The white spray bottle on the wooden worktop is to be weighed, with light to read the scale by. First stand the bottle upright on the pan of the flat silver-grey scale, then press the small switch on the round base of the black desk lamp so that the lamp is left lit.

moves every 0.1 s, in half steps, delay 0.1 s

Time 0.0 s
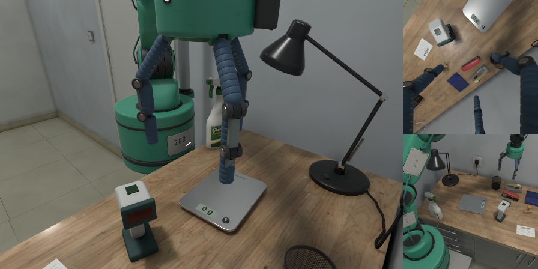C526 R499540319500600500567500574128e469425436

hold
R501500510
R503500524
R505498546500498500500
R507498564500496500500
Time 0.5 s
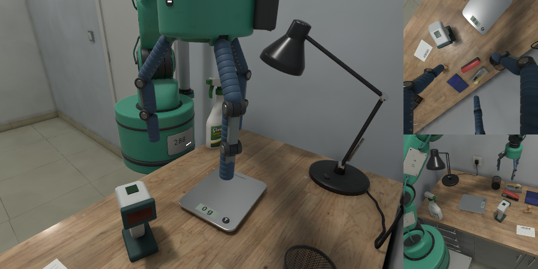C526 R500541322500600500567500574128e469425438

R509500583500496500500
R509502602500494500500
R510502610500494500500
R510500612502494500500
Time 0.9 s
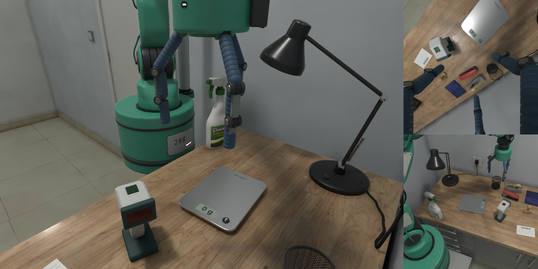C526 R502541341500600499564501577128e467419452

R512502609502494500500
R510502610502492500500
R510500612502492500500
R512502609504492500500
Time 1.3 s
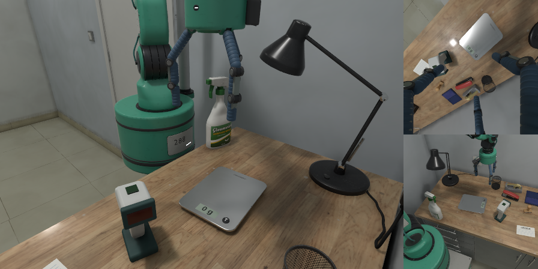C526 R504541364500600498560501580128e463414471

R512502611504492500500
R512502611504492500500
R510500612502492500500
R510502610502492500500
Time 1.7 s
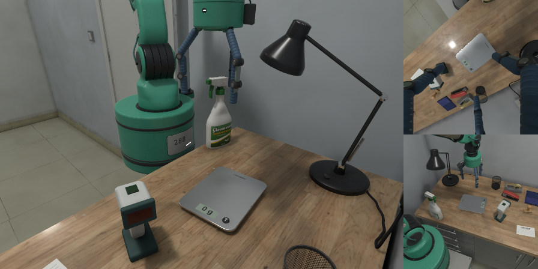C526 R507542387500600499555501583128e457412488

R512502609502494500500
R512502609504494500500
R512500609504492500500
R512500609504492500500
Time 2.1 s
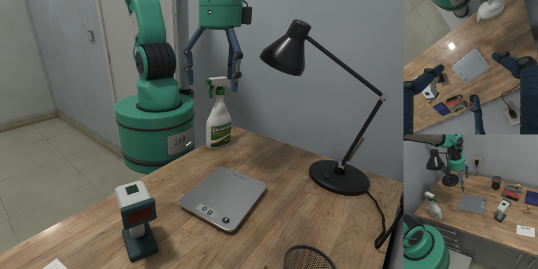C526 R509543407500600499552501585128e448412505

R512500611502492500500
R512502609504494500500
R512502609504494498500
R512502609504494498500
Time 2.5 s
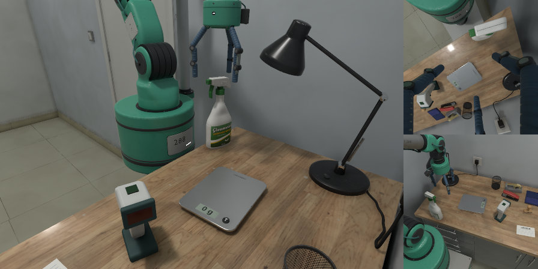C526 R511543430499600498547502588128e435414517

R511502603504494500500
R510502593504494500500
R511502577
R507500566
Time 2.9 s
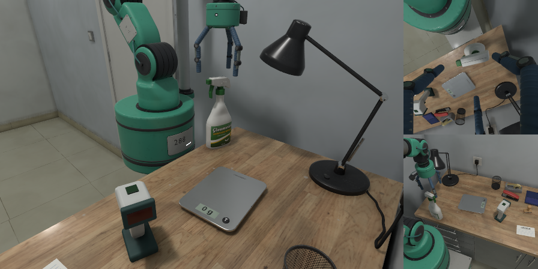C526 R514544453500600499543502590128e420418521

R505500548
R505500532
R504498520
hold
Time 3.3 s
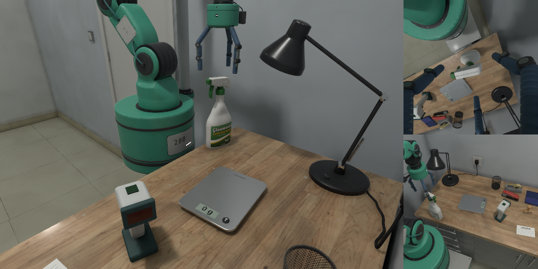C526 R515545463500600499543501590128e412419520

hold
hold
hold
R495510494
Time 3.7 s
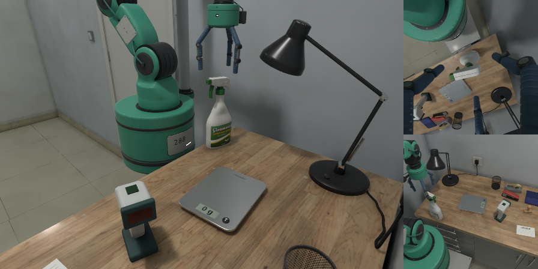C526 R515544463500600500543500590128e412419519

R491524489
R491538491
R496544496500498500460
R498538498500498500460
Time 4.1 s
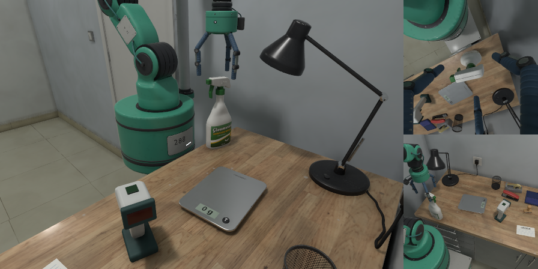C526 R513550462500600500543500590128e415419520

R500524498498500500460
R500512500
R500504502500500500460
R500500500500500500460
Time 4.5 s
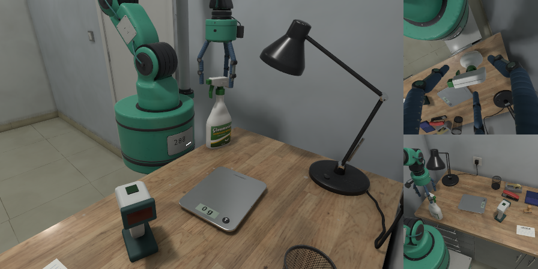C526 R514555461500600500543500590096e417419518

R500498500500500500460
R500500500500500500460
R500500500500500500471
hold
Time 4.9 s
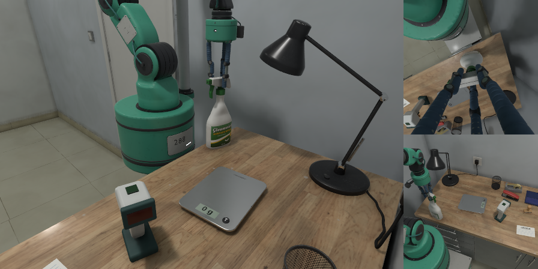C526 R514555461500600500543500591037e417418518

hold
hold
R500486500
R500470496
R502448486
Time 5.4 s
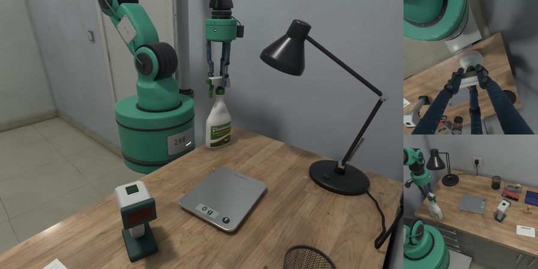C526 R513554461499600500543500590036e417419518

R503432470500500498500
R505440439
R504462411
R506482393
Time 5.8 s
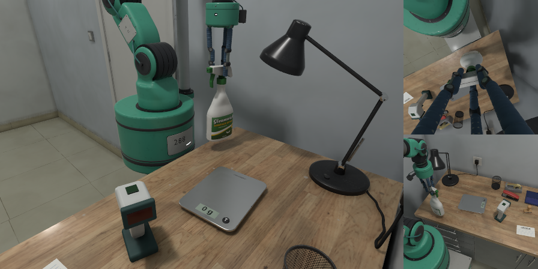C526 R514543453500600502542498591036e419418521

R506490389
R506494391
R506496391
R504496391
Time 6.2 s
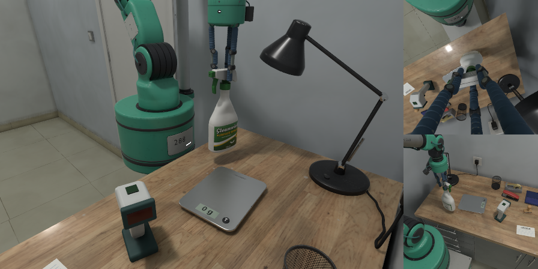C526 R515542433500600501543499590036e435414516

R504496389
R506496391
R506496393
R505500403
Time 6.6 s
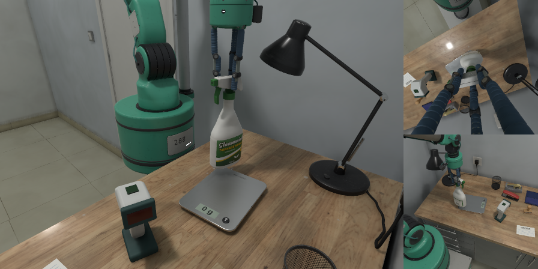C526 R515542410500600501543499591036e449412503

R503502415
R503508435
R505514451
R503516472
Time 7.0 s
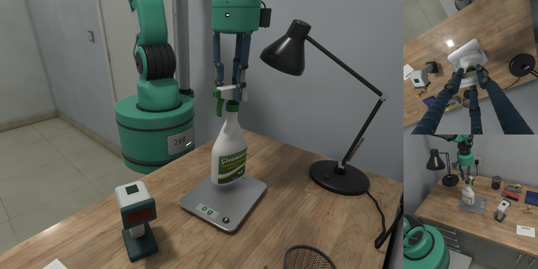C526 R516544391500600501543499590036e457412489

R502512486
R500504498
R500498500
hold
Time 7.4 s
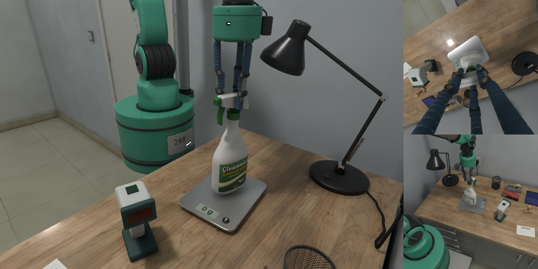C526 R516547388500600500542500591036e460413485

hold
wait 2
R500502500
R500508500498500500500
R500512502
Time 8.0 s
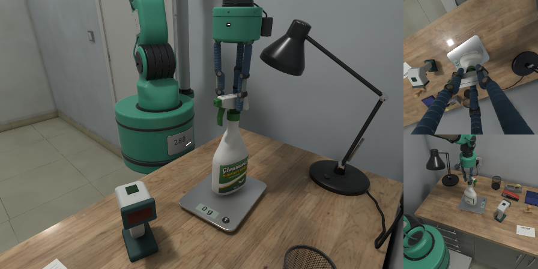C526 R516548388500600500543500591036e460413485

R500506502
R500502502
R500500498
hold
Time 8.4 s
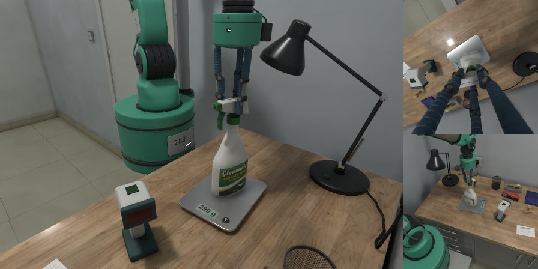C526 R516550388500600500542500591036e460413484

hold
R500496500
hold
hold
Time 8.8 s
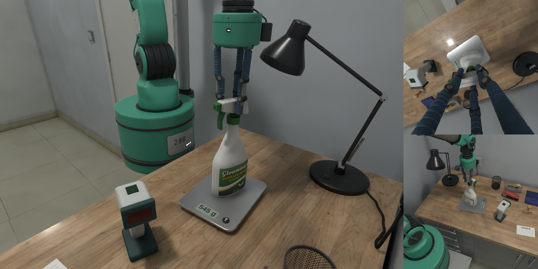C526 R516550388500600500543500591036e460413484

hold
R500494500
hold
hold
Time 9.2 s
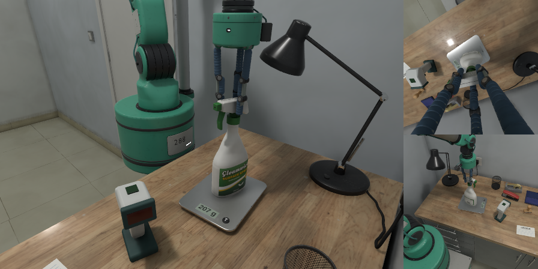C526 R516550388500600500543500591036e460413484

hold
R500494500500500500540
R500500500500500500540
R500500500500500500540
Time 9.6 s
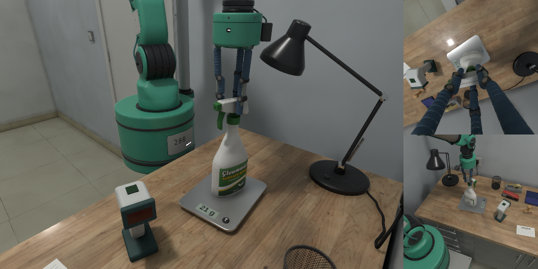C526 R517550388500600500543500591037e460413484

R498500502500500500540
R500500500500500500520
hold
R500500500
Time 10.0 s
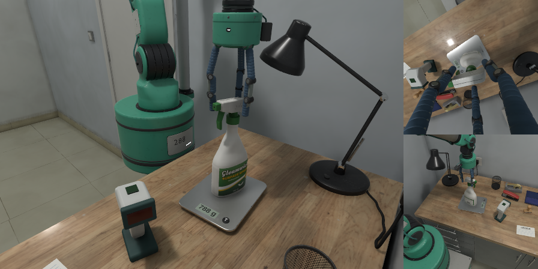C526 R517550388500600500543500591080e460413484

hold
hold
hold
R498488500
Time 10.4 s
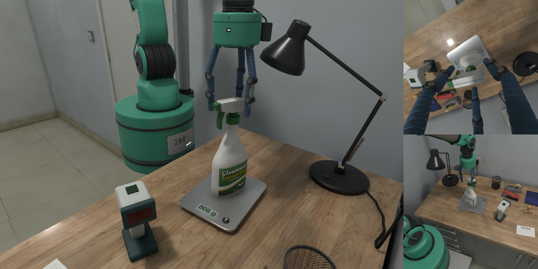C526 R516550388500600500543500591084e460413484

R498474500
R502450500502498498500
R514434498504496496500
R545444491505494493500
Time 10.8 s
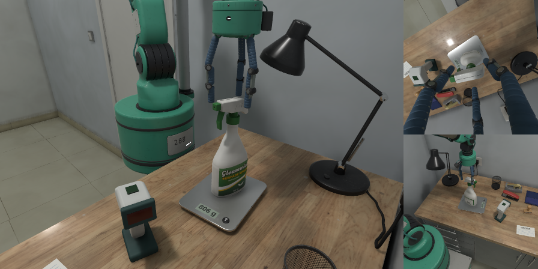C526 R517543388501600500542499591084e459412486

R581472483509492491500
R604502478511490489500
R607520482511488487500
R602538493510488485500
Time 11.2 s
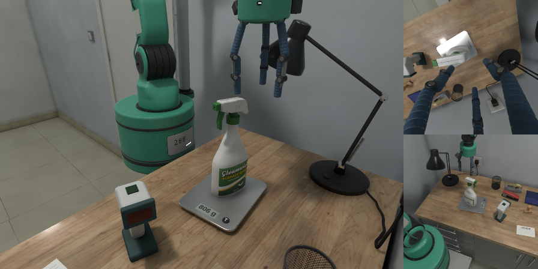C526 R533538385507600507536491593084e464412480

R600556497512486485500
R593568506512486483500
R588574510512486483500
R578580518512486483500
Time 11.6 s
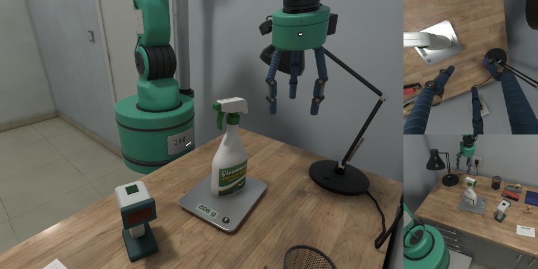C526 R553550385516597516525480595084e475417466

R574584518512486483460
R571586522512488483460
R571588522512488483460
R569588525512488483500
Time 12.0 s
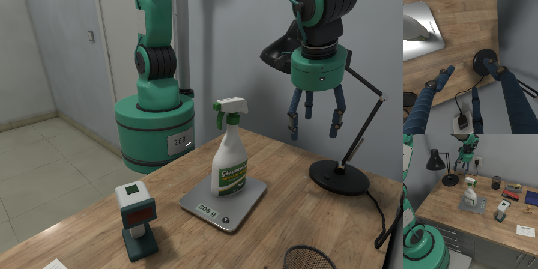C526 R569567389524593527513470594084e486424454

R567588527512488485500
R567586527510488485460
R564586531508490485460
R558578530507492487470
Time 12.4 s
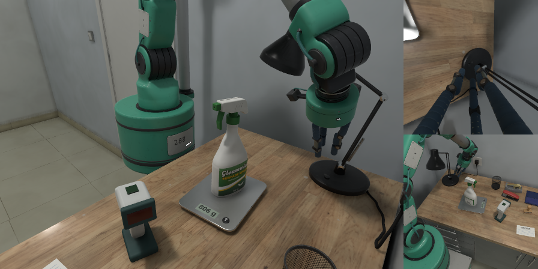C526 R583585394530588537501461592023e498435442

R549568529505494491500
R541558524503496494500
R530548521
R522534516
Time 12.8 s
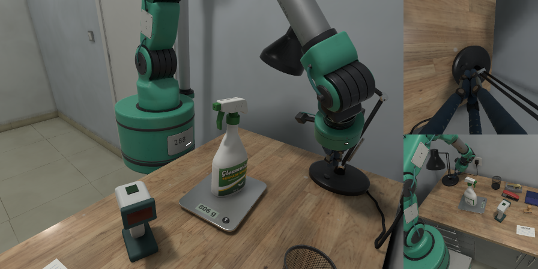C526 R593598399532585541495458591002e507444436

R515522510
R507510505
hold
hold
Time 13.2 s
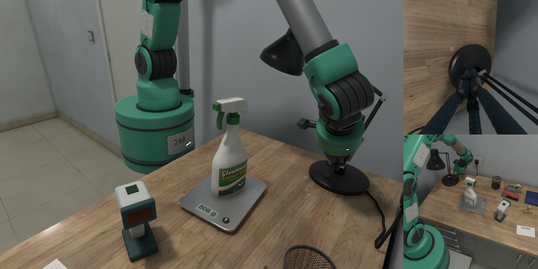C526 R596602401533585541495458591002e511447436

hold
R498510500
R496522500
R496526500
R498520500
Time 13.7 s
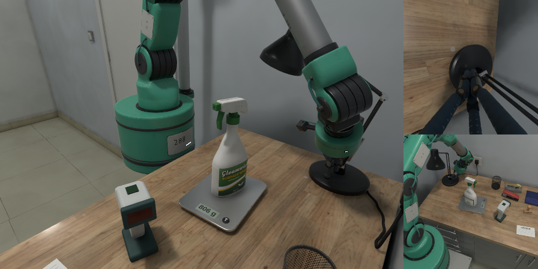C526 R595604401533585541495458591002e511448435

R498516502
R500512500
R500510500
R500510500
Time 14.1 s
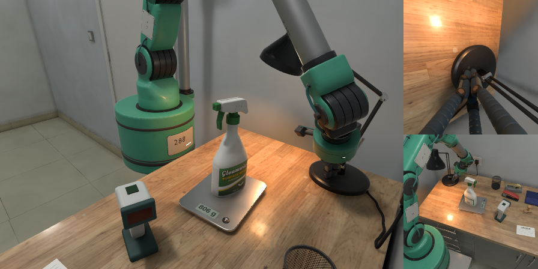C526 R595607401533585541495458591002e512450434

R500512500
hold
hold
R498498498
R495484494498502502500
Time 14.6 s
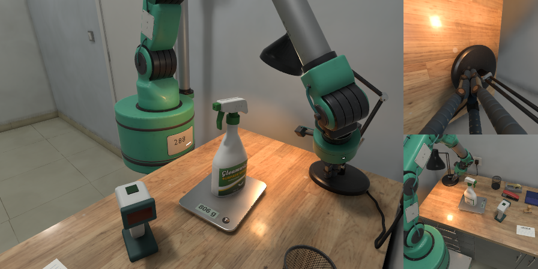C526 R595608401533585541495458591002e512450433

R488462483
R481444470500500500540
R471436453500498500540
R465436441500500500540
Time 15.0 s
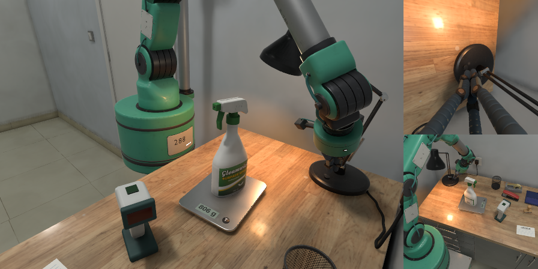C526 R593601398533585540496458591002e509447435

R465440441500500500540
R466448447502500502540
R475458458500500502540
R478468466500500502540
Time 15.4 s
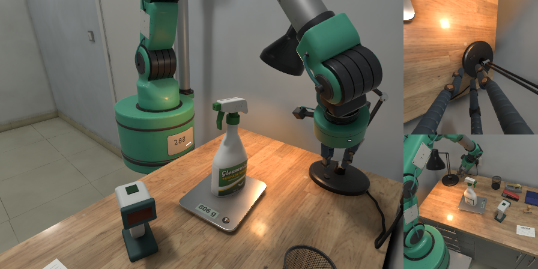C526 R586588386533585541496458591036e502442433

R485476477500498500540
R492484485500498500540
R495492492500500500540
R498498498500500500532
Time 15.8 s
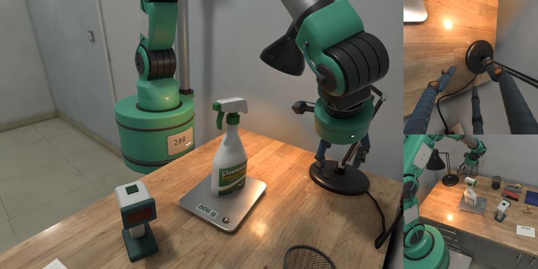C526 R582583381533585541495458591082e499441432

hold
hold
hold
hold
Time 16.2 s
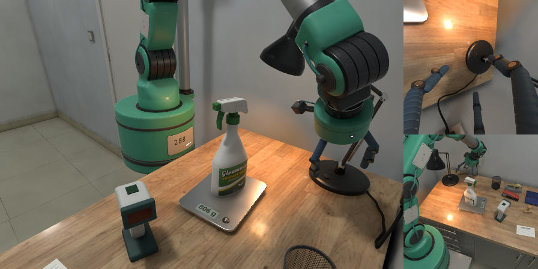C526 R582583381533585541495458591110e499441432

hold
R500498500
hold
hold
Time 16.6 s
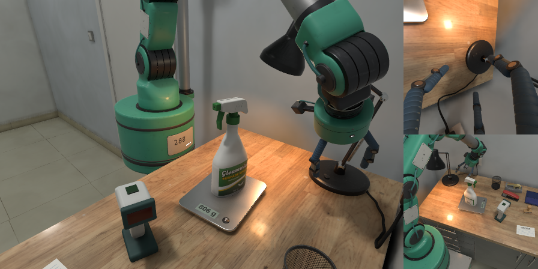C526 R582583381533585541495458591110e499441432

hold
hold
hold
